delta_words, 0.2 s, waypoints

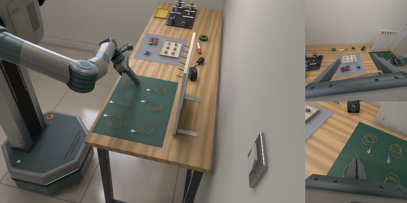R -37 869 1075, 55 84 4, 8 0 -100, 3. L -123 479 1550, 74 51 -45, -36 -27 -89, 128. Base. Camera 887, 4 69 73, 100 -5 0

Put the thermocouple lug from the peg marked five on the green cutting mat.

R down 1 close 3 L right 0 tipaway 0 B500500500
